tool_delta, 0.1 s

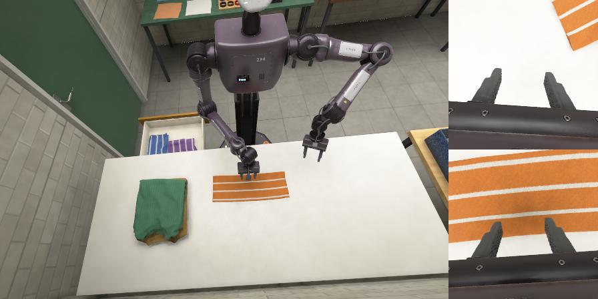R 38 1122 392, 0 98 -17, -100 -1 -3, 60. L 372 1043 462, 1 91 -40, -88 20 43, 60. Base. Camera 2014, -8 89 45, 100 9 0

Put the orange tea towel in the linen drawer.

R505499511501498500500 L500500500
